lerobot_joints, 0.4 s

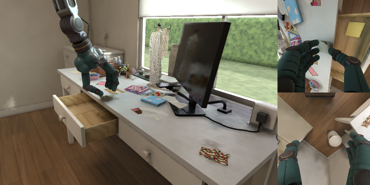R joints -18 62 -1 79 -25 48 -54, 750 66 984, 0 0 -100, 0 100 0, 202, tips 0 -119 232, 37 116 235, 0 116 235, -37 116 235. L joints 100 42 19 118 -17 -16 -30, 192 799 818, 30 30 -91, -63 -65 -42, 36, tips 0 33 232, 37 -31 234, 0 -31 235, -37 -31 234. Torso joints 231. Camera 505 -129 1145, -13 93 -34, 99 15 3
{"right_j1.pos": -18.5, "right_j2.pos": 61.5, "right_j3.pos": -1.0, "right_j4.pos": 79.4, "right_j5.pos": -24.6, "right_j6.pos": 48.2, "right_j7.pos": -54.1, "right_grip.pos": 100, "right_thumb_x.pos": 0.0, "right_thumb_y.pos": -119.0, "right_thumb_z.pos": 232.1, "right_index_x.pos": 36.8, "right_index_y.pos": 116.3, "right_index_z.pos": 234.7, "right_middle_x.pos": 0.0, "right_middle_y.pos": 116.3, "right_middle_z.pos": 234.7, "right_ring_x.pos": -36.8, "right_ring_y.pos": 116.3, "right_ring_z.pos": 234.7, "left_j1.pos": 100.0, "left_j2.pos": 41.7, "left_j3.pos": 19.2, "left_j4.pos": 117.5, "left_j5.pos": -16.7, "left_j6.pos": -16.4, "left_j7.pos": -29.6, "left_grip.pos": 18, "left_thumb_x.pos": 0.0, "left_thumb_y.pos": 33.1, "left_thumb_z.pos": 231.9, "left_index_x.pos": 36.8, "left_index_y.pos": -30.8, "left_index_z.pos": 234.4, "left_middle_x.pos": 0.0, "left_middle_y.pos": -30.8, "left_middle_z.pos": 234.5, "left_ring_x.pos": -36.8, "left_ring_y.pos": -30.7, "left_ring_z.pos": 234.4, "t1.pos": 230.8}

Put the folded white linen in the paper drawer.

{"right_j1.pos": -18.5, "right_j2.pos": 61.5, "right_j3.pos": -1.0, "right_j4.pos": 79.4, "right_j5.pos": -24.6, "right_j6.pos": 48.1, "right_j7.pos": -54.1, "right_grip.pos": 100, "right_thumb_x.pos": 0.0, "right_thumb_y.pos": -119.0, "right_thumb_z.pos": 232.1, "right_index_x.pos": 36.8, "right_index_y.pos": 116.3, "right_index_z.pos": 234.7, "right_middle_x.pos": 0.0, "right_middle_y.pos": 116.3, "right_middle_z.pos": 234.7, "right_ring_x.pos": -36.8, "right_ring_y.pos": 116.3, "right_ring_z.pos": 234.7, "left_j1.pos": 98.6, "left_j2.pos": 44.1, "left_j3.pos": 17.2, "left_j4.pos": 115.9, "left_j5.pos": -16.3, "left_j6.pos": -16.5, "left_j7.pos": -30.0, "left_grip.pos": 18, "left_thumb_x.pos": 0.0, "left_thumb_y.pos": 33.1, "left_thumb_z.pos": 231.9, "left_index_x.pos": 36.9, "left_index_y.pos": -30.8, "left_index_z.pos": 234.3, "left_middle_x.pos": 0.0, "left_middle_y.pos": -30.8, "left_middle_z.pos": 234.5, "left_ring_x.pos": -36.9, "left_ring_y.pos": -31.3, "left_ring_z.pos": 234.8, "t1.pos": 230.8}
